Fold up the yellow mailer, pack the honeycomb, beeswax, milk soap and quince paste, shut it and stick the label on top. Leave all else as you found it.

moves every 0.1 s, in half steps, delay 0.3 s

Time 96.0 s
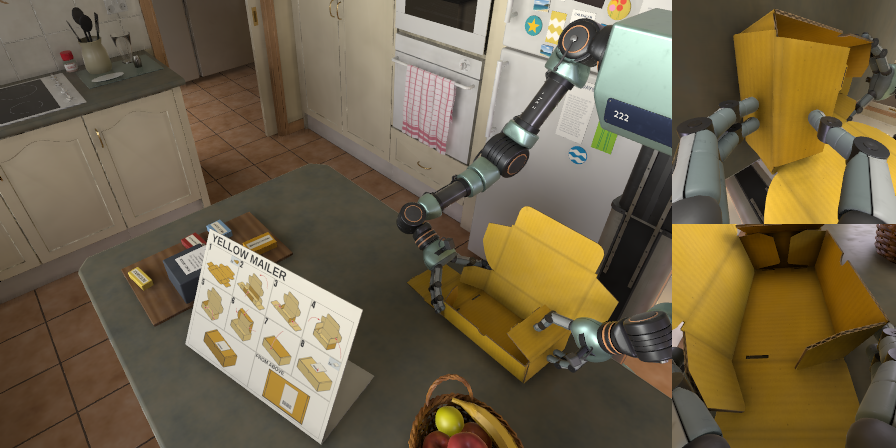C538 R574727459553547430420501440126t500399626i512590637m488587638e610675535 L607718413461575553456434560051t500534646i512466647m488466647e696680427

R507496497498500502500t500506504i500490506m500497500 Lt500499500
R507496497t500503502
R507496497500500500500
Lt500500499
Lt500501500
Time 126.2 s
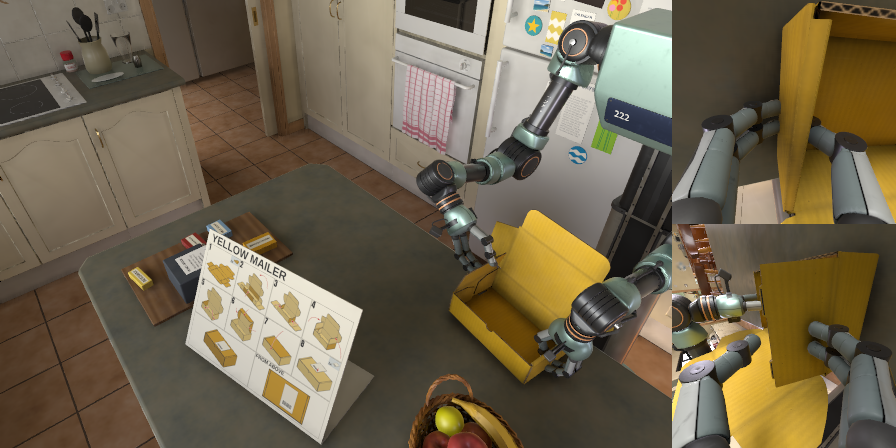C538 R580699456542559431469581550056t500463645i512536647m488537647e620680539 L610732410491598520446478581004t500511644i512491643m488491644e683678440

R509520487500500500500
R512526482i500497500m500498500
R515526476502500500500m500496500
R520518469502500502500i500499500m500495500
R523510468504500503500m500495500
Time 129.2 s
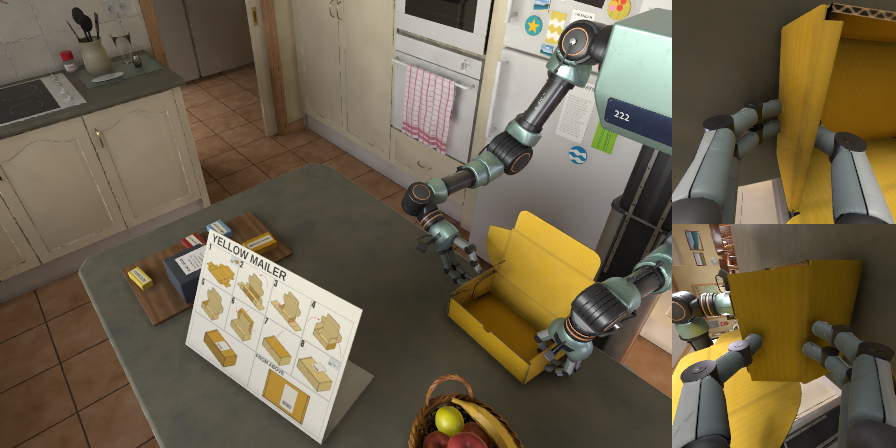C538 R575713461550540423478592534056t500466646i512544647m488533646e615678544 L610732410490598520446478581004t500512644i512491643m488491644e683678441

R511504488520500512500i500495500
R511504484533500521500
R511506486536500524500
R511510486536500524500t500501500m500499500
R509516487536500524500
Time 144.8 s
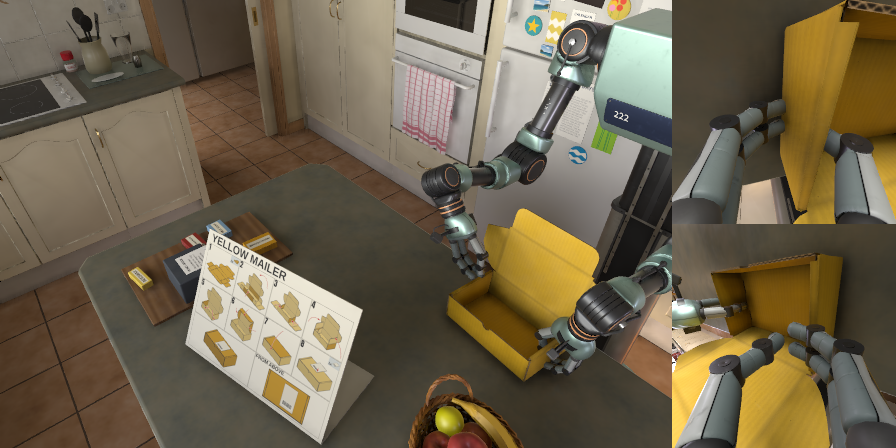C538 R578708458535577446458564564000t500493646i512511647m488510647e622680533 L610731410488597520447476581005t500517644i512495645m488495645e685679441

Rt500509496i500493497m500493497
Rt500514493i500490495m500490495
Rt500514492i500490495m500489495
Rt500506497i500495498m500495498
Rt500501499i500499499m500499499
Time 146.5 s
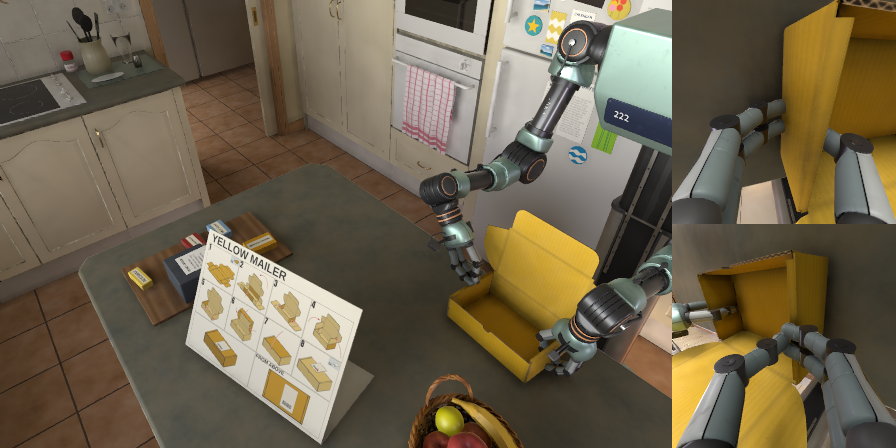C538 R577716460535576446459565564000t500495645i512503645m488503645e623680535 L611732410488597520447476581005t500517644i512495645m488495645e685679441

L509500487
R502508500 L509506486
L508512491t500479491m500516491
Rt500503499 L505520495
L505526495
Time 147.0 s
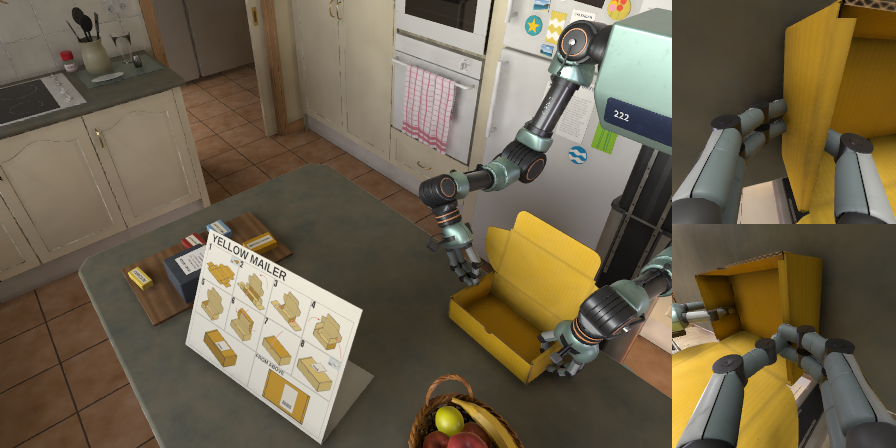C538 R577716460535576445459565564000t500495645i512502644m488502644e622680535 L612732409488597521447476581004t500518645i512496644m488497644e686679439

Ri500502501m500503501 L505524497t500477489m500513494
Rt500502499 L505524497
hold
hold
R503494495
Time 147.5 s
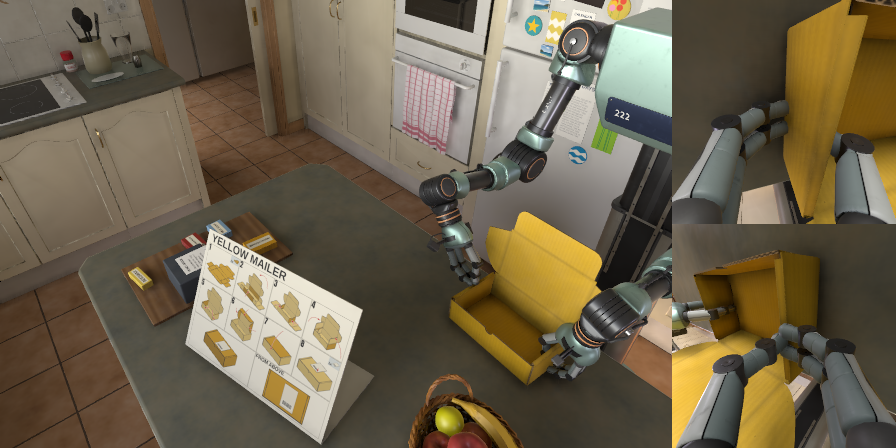C538 R577716460534576445459565564000t500495645i512503644m488503644e622680535 L612733408487597521447475581003t500519645i512498643m488499642e686679439

R504482491502498500500
R505476487
R505478485500498500500
R504496489
R503512495
R500520498
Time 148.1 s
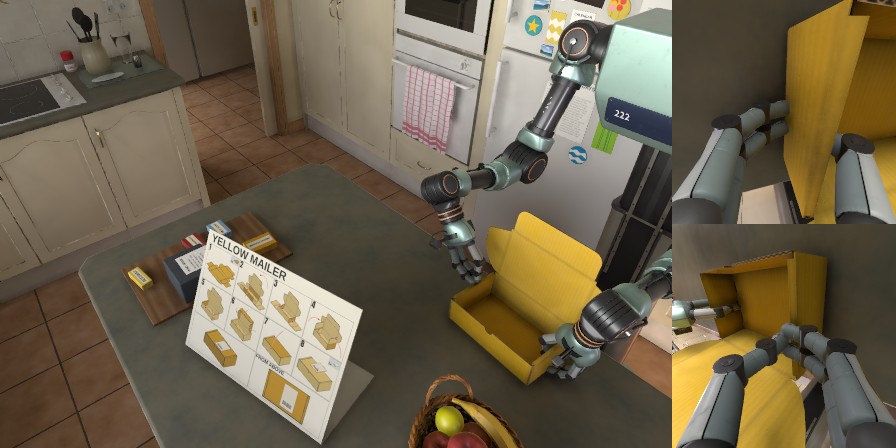C538 R578712458535577446458564564000t500496645i512505645m488505645e623680533 L612733408487597521448475581003t500519645i512498642m488499642e686679438

R498524500
R496522499t500502499i500499500
R498522500t500502499
Rm500503502
Ri500504502
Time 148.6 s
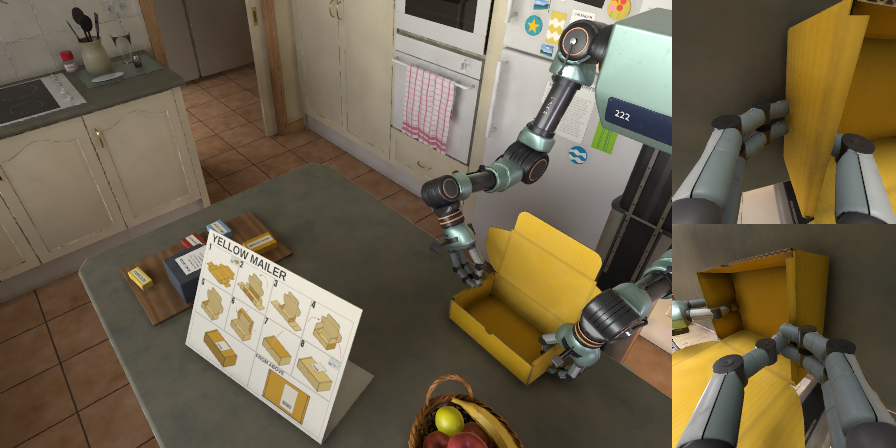C538 R578716458535576446458565563000t500495645i512501644m488501643e623680533 L612733408486597521447475581003t500519645i512498643m488499642e686679438

R500516498
hold
Rt500503499
Rm500506503
Ri500506503 L504522499500500498500
L505518497507500504500
L507516495514500509500
L507512495516500509500
R500512498 L509510496516500509500
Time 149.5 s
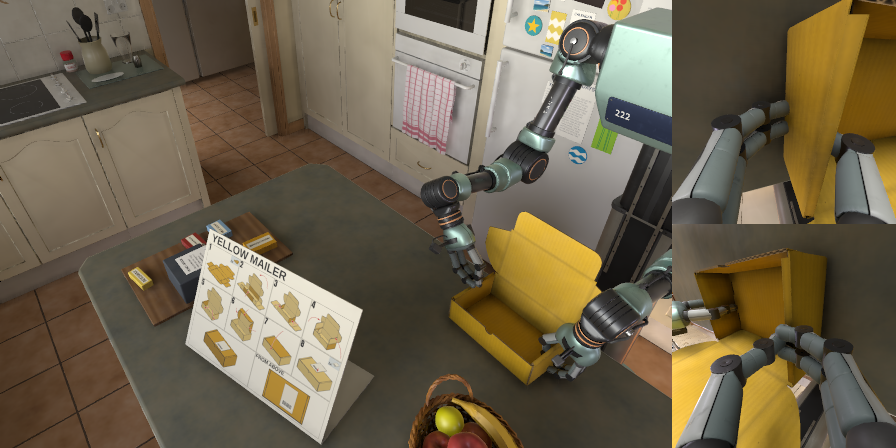C538 R578717458535576446458565563000t500493645i512500643m488500643e623680533 L612733408485596523448473581004t500519645i512498643m488499643e687680437

R501498496 L507508497511500506500
R503482495m500507503
R504468489500498498500t500502499i500505502m500505502
R505460485496496497500t500501499
R508458473491492494500t500501499
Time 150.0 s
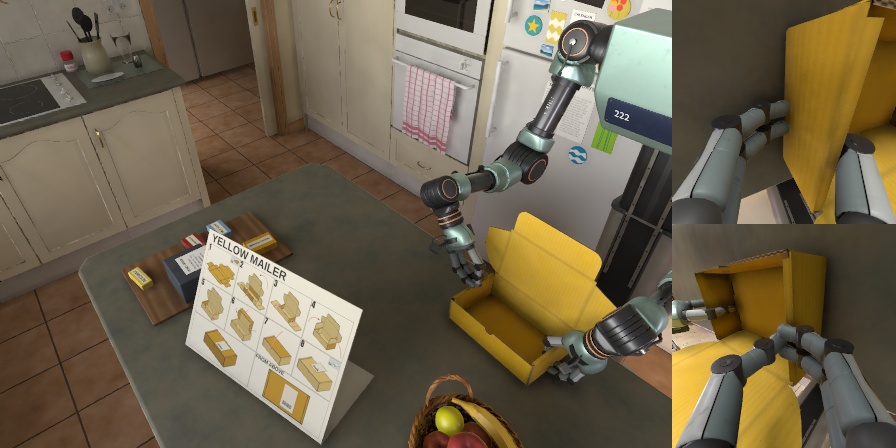C538 R578714458536576446458564564000t500495645i512504645m488504645e623680533 L612733408479592532450462578005t500520645i512498643m488499643e691680433

R508462463486490491500
R505472454485486493500 L506508501502500500500
R504484452485484495500i500499500
R503492445484484497500t500501500m500499500
R502498447486484497500
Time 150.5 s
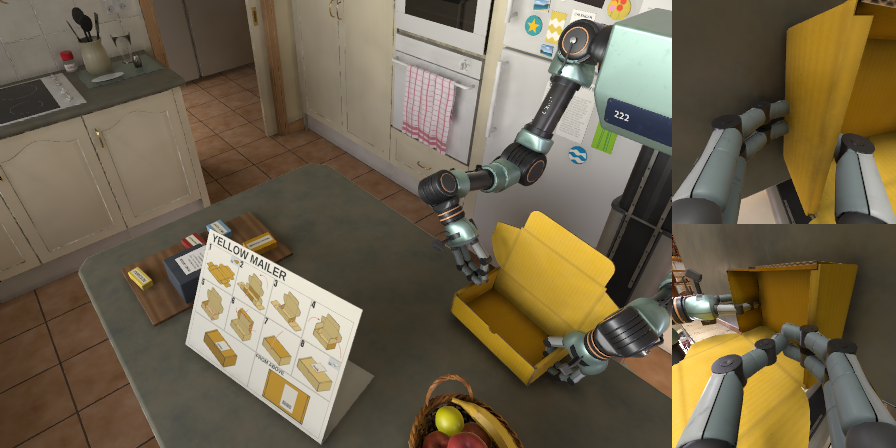C538 R579705448545569443456573553000t500495644i512506646m488506645e619677527 L612733408478592533451460577004t500519645i512498643m488499643e691680433

R503500466492490498500t500502500
hold
hold
Rt500502499
Rm500499500
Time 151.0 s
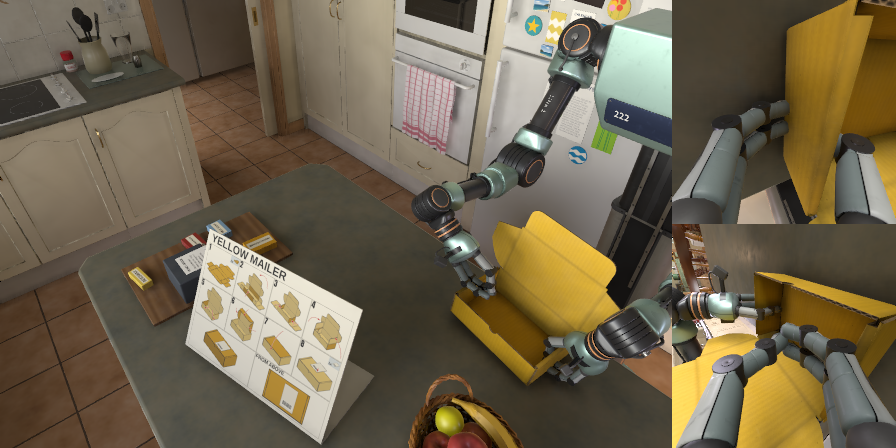C538 R580705439552563442453578543000t500496645i512505646m488505646e615673519 L612733408478592533451460577004t500519645i512498643m488499643e692680433

hold
R500500500
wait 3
L502508502
L497508504 B498503500
L491508506 B496506500
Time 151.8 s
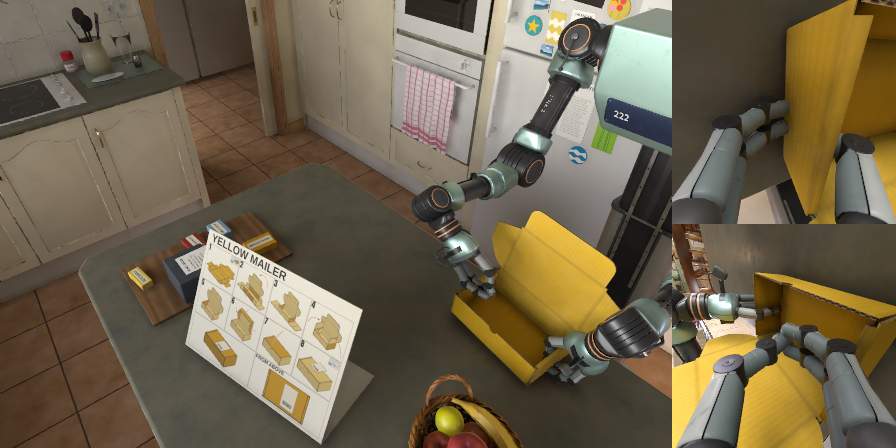C538 R580705439552563442453577543000t500496645i512505646m488505646e615673519 L612733408478592533451460577004t500519645i512498643m488499643e692680433

L484508509 B494508500
R503498496 L482508509 B493509500
L480508510 B492511500
L477508512 B492512500
L480508510 B493511500
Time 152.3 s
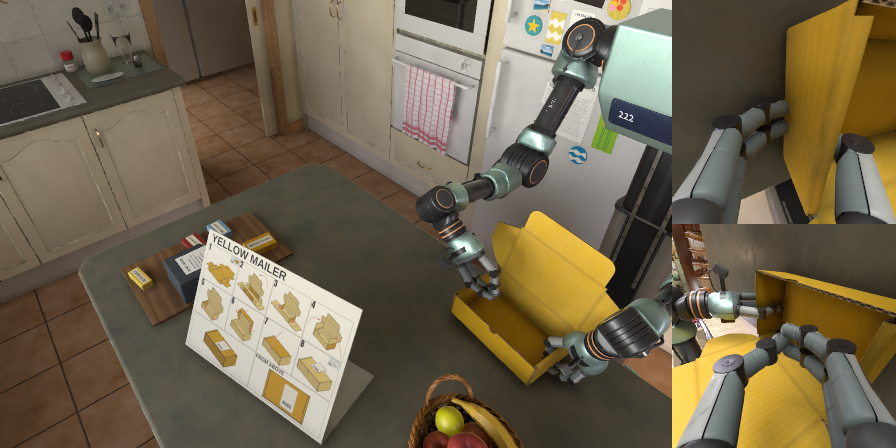C538 R583705438551563442453577543000t500496645i512505646m488505646e618673518 L612733408478592533451460577004t500519645i512498643m488499643e692679432

L484508509 B494509500
L488508508 B495507501
L495508505 B497504501
hold
hold
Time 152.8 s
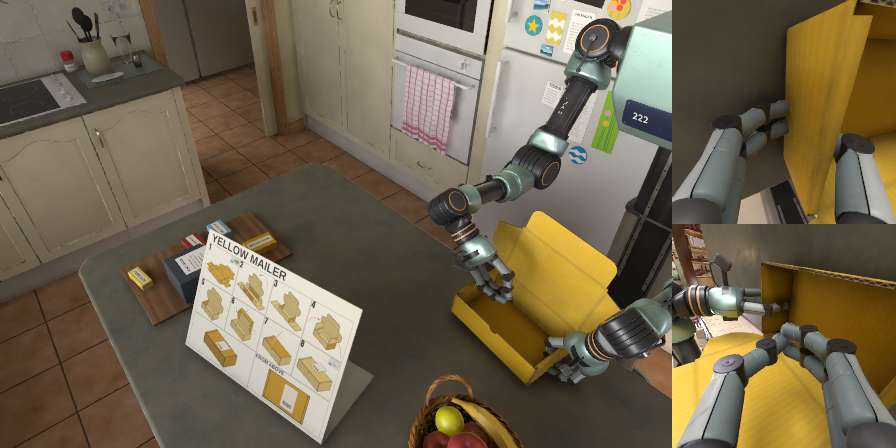C538 R589705436551563442453577543000t500496645i512505646m488505646e624672515 L612733408477591533451460577004t500520645i512498643m488499643e693677431

R501500496 L500500500
R503500476501502496500 L500500502493500494500
R507502455499502494500 L497504504486500491500
R509502445500502492500 L499506506486500489500
R510504443500502492500 L499508506490500490500
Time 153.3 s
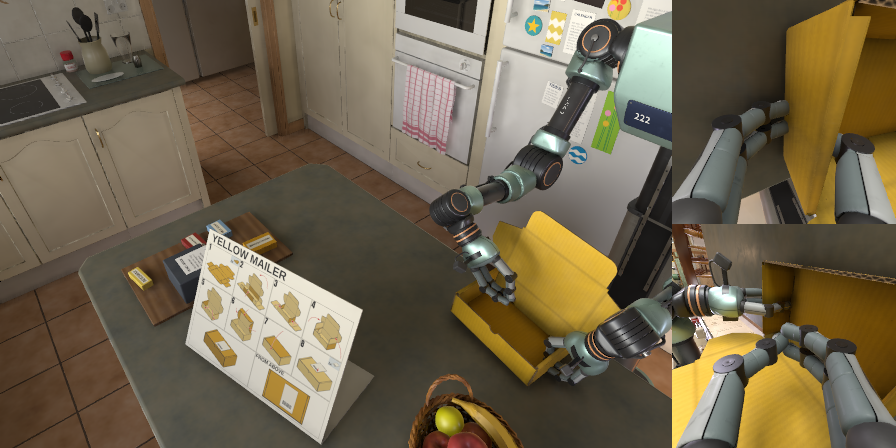C538 R590705433552563442454578543000t500496645i512505646m488505646e624672514 L612733408479593532450462578004t500519645i512498643m488499643e692677431

R508504449499502494500 L499510504495500493500
R513506454497502495500 L499510504499500496500
R514508460
R518508463498502500500
R517506465498502500500
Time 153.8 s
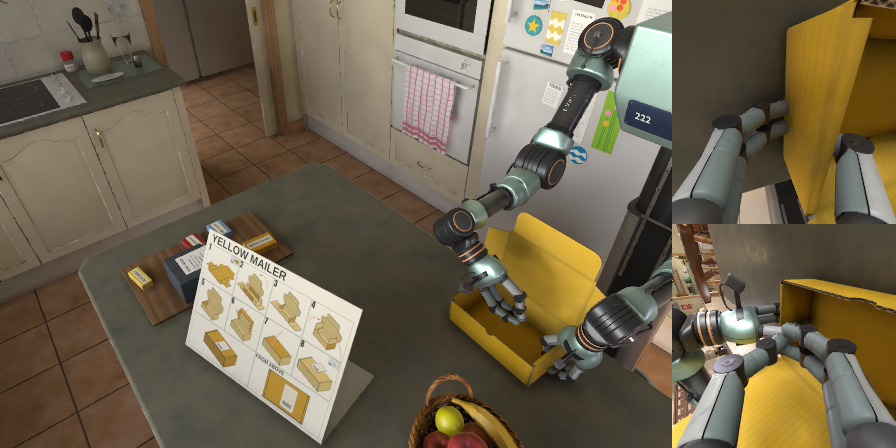C538 R593707418555558440461582543000t500496645i512505646m488505646e621665504 L612733408486596524448472580004t500519645i512498643m488499643e689676435

R519508465498500498500
R517508469498500498500
R516508473
R515508476
R512506480
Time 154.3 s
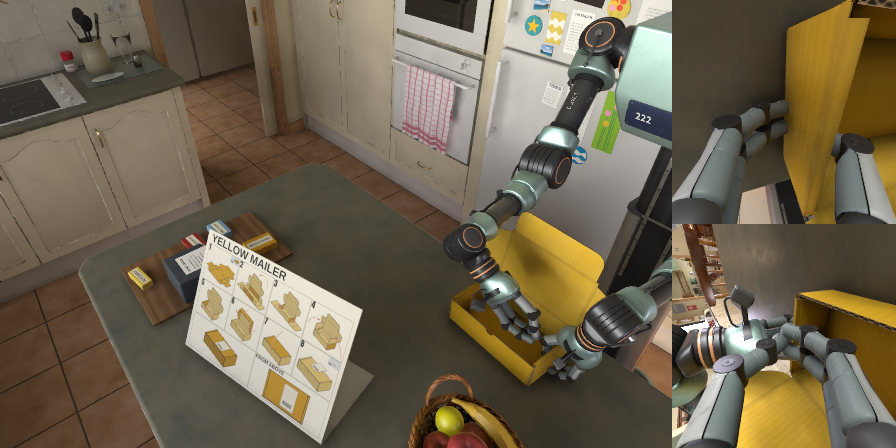C538 R597709409556556439462583542000t500496645i512505646m488505646e621660498 L612733408486596524448472580003t500519645i512498643m488499643e689676434

R506504489
hold
hold
hold
hold
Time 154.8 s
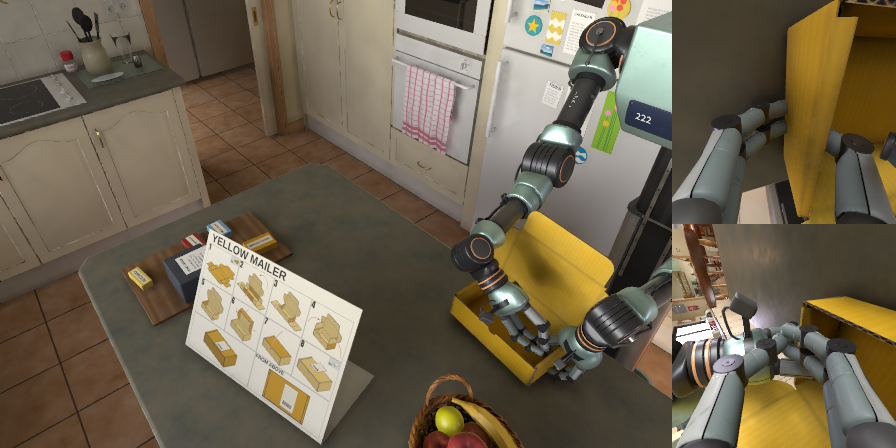C538 R600710405556556439462583542000t500496645i512505646m488505646e621658496 L612733408486596524448472580003t500518644i512497643m488498643e689676434

R507502495500502500500 Lt500478490i500511495m500514493
R513506488502502502500
R510512490502502502500
R505516495
R502520500
R499522504 L499514504
R497522504 L501518504
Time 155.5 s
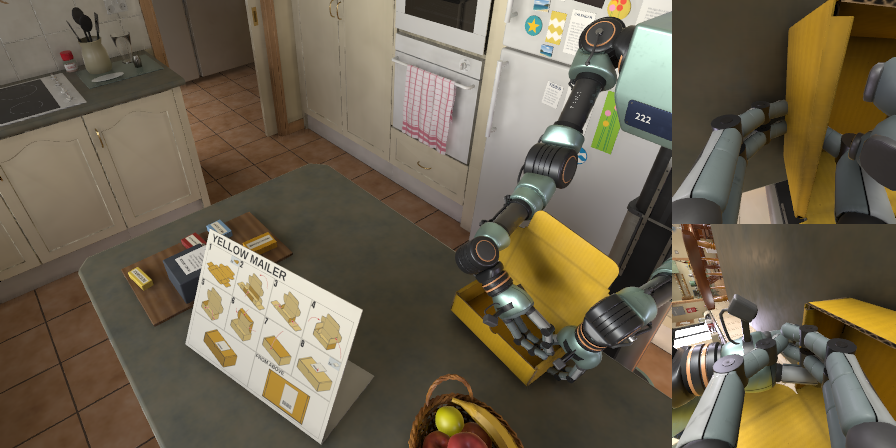C538 R601713403554557439462582543000t500496645i512505646m488505646e622658495 L612733408486596524448472580003t500518644i512497643m488498643e688676434

R495522503 L501520504t500477490m500513494
R495526505i500501501 L501522504498500498500
R494530507502502500500 L501524504
R494532507502504502500
R497534505504504503500i500507503
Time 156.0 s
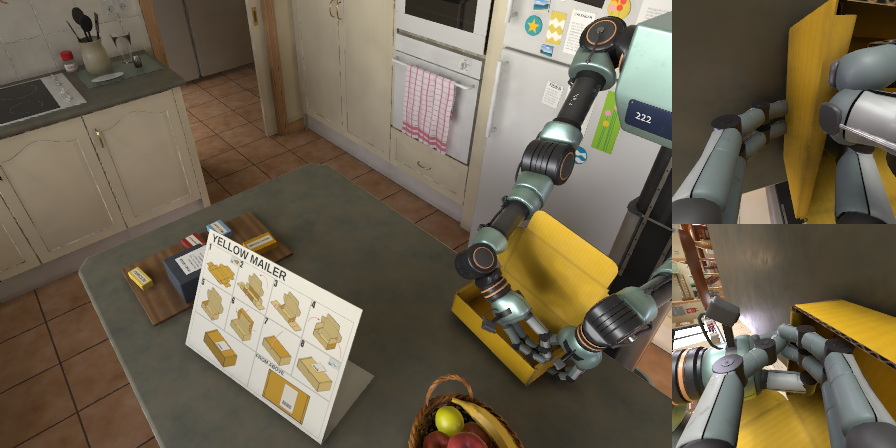C538 R601717404555557438462582542000t500494646i512499643m488501644e618654494 L612733408485596524448472581003t500518644i512498643m488498643e688675434

Rt500516494i500503502m500501501
R497528504t500525487i500499499m500496498
R497526504504502501500t500530484i500495498m500493497
hold
hold
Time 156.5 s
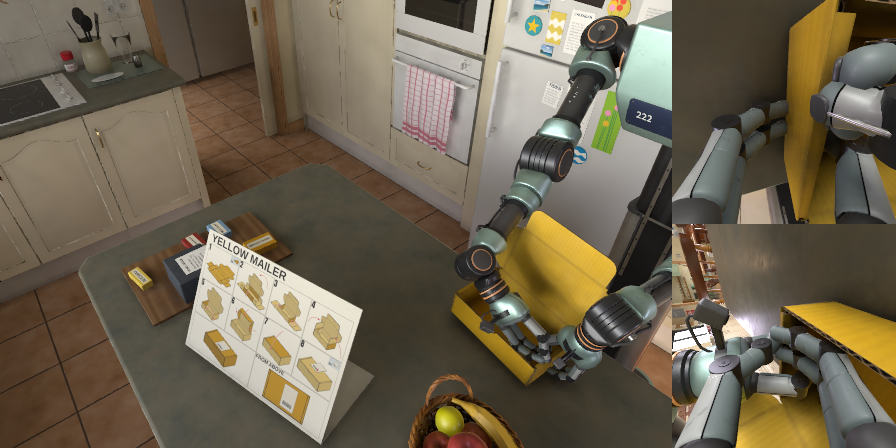C538 R601718404553557437461582542000t500491646i512494641m488496641e618654494 L612733408485596523448473581003t500519644i512498642m488499643e688675434

Ri500495497
R500524502
R500512500 L501518504
R502500498504500499500 L501514504498500498500
R505488497504498499500t500525486i500496497m500495497 L501512504
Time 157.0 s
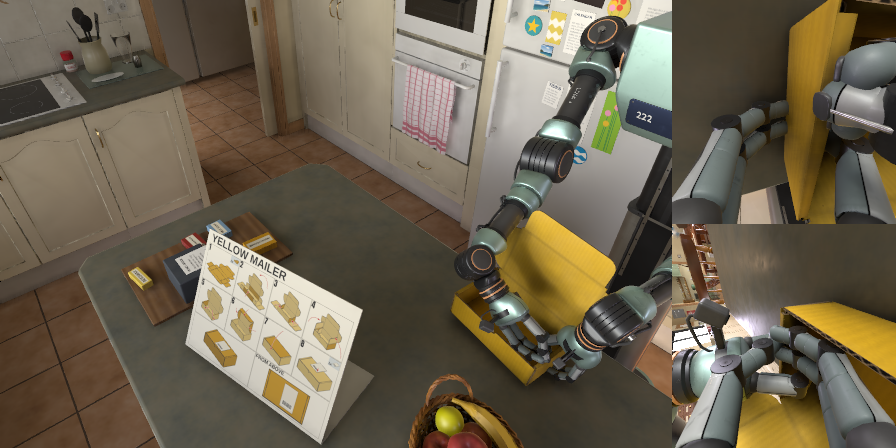C538 R600718405553557437461582542000t500492646i512494641m488496642e619655494 L612733408485596523448473581003t500519645i512498642m488499643e688675434

R505476497t500519490i500497499m500497499 L501508504
R505470497502498498500t500506497i500503502m500502502 L501504504
R502468502t500506496i500501501m500501501 L501502504
R489474522t500505497i500502501m500501501
R477480542t500508495i500500501m500499500
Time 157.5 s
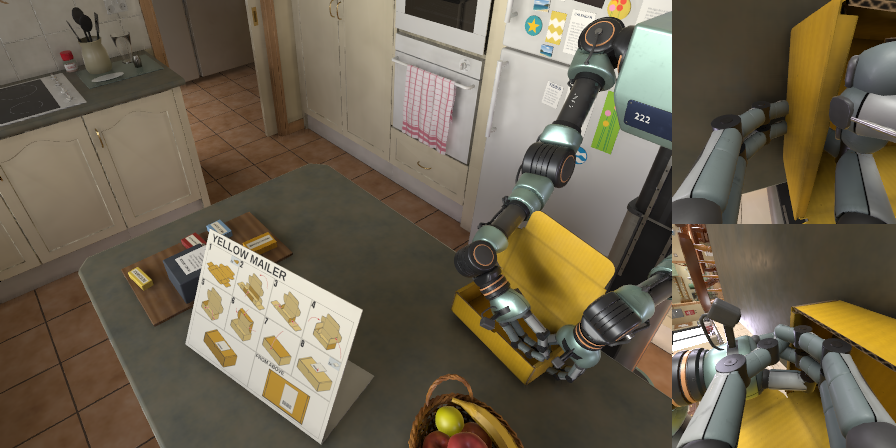C538 R600714404554558439461582543000t500497646i512499643m488500644e622659495 L612733408486596522448474581003t500518645i512498643m488498643e688676435

R469482553500500500500t500511494i500498499m500497499
R469482553502500500500t500512493i500497499
R465484560504500503500t500508496i500500501m500500501
R462484568505502505500t500503498i500505502m500504502
R458482577507502506500t500500499i500506503m500506502
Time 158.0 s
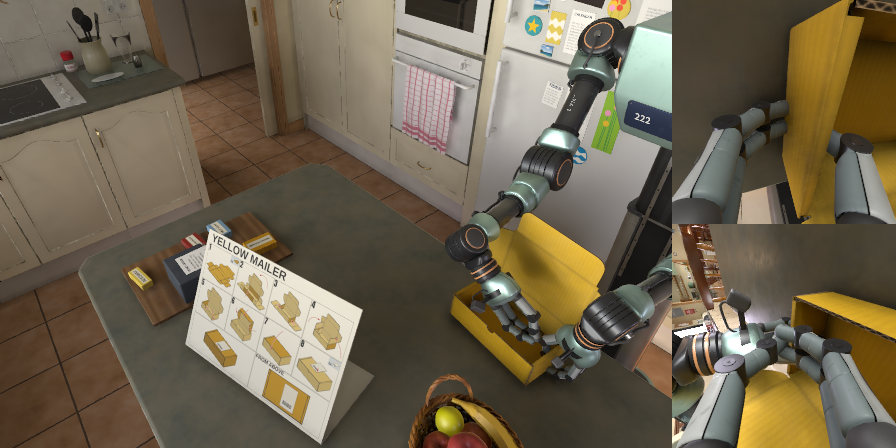C538 R594708414553559439461581544000t500496645i512499643m488500643e623664502 L612733408486597522448474581004t500519645i512498643m488498643e688676436

R457480579509502506500
R456482579511504508500t500502498i500505502m500504502
R456482579511504508500
R455482581512504511500t500501499i500505502
R456482579514506511500t500501499
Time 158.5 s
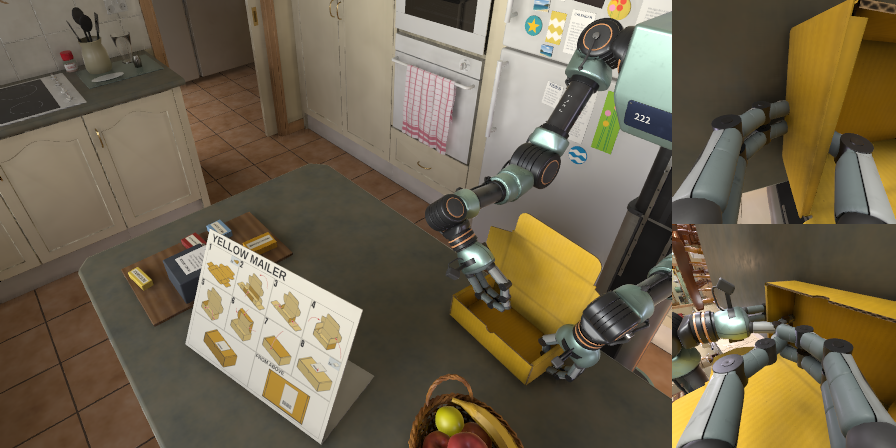C538 R581703436547567443457574552000t500495645i512500643m488503645e620669513 L612733408486597522448474581003t500519645i512498643m488498643e688676436

R456482577516506511500i500505502
R461484574516504511500t500501499i500506502
R476488548511502508500
R493496517
hold
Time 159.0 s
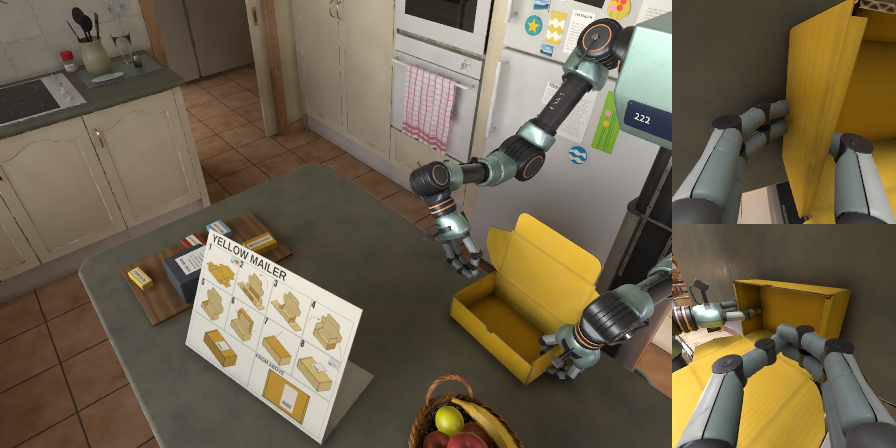C538 R570700455538578449453563562000t500495645i512501643m488504646e614670526 L612733408486597522448474581003t500519645i512498643m488498643e688676436

hold
Rm500499500
Ri500500501
hold
R504498499i500499500
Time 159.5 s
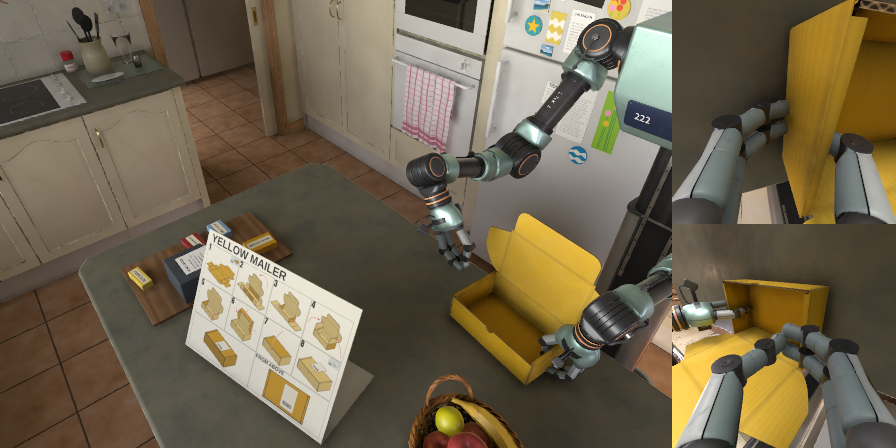C538 R569699457536579451453561563000t500495645i512506645m488504646e614670527 L612733408486597522448474581003t500519645i512498643m488498643e688676436

hold
Ri500498500
Rt500502500
hold
L504502503502500500500t500488495i500505498m500506497
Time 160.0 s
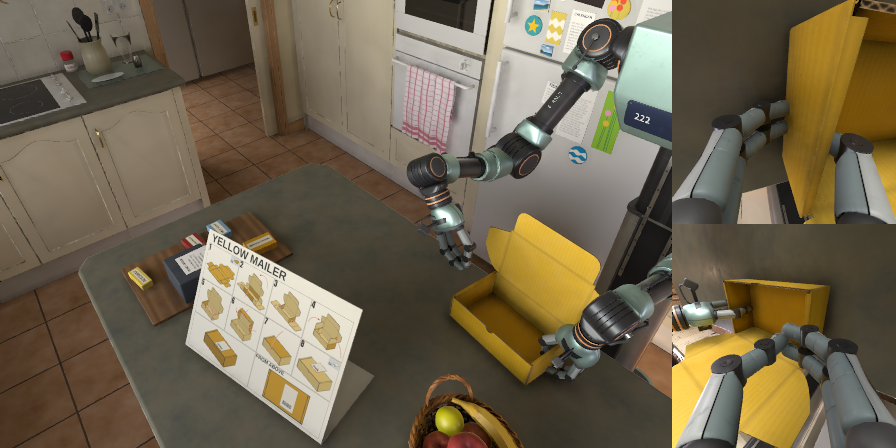C538 R569699457537579451453561563000t500495645i512506646m488504646e614670527 L612733408486597522448474581003t500519645i512498643m488498643e688676436

Rt500502499 L501498504506500499500t500501500i500501500m500501500
L501494504506500499500t500501500i500499500m500499500
Ri500498499 L499492504504500501500t500502499i500497500m500497500
L499492504504500501500t500502499i500495500m500496500
L501492504t500507500i500485502m500485502
